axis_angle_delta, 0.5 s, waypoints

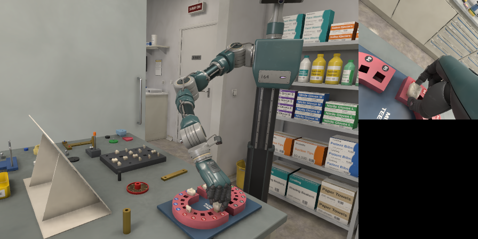R 619 -110 63, 1 1 -100, 50 87 2, 14, tips 16 27 124, 15 67 126, 7 45 63, -10 43 56, -22 42 51. Base. Camera 1257 -6 459, -92 -34 -21, -36 93 4

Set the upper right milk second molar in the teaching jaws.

position: 0.0 -0.1 -0.7; rotation: -0.52 -0.85 -0.06 0.1; gripper: 0.0; thumb: 0.1 0.8 -0.2; index: 0.2 -0.9 -0.2; middle: 0.0 0.0 0.0; ring: 0.0 0.0 0.0; little: 0.0 0.0 0.0
base: 0.0 0.0 0.0
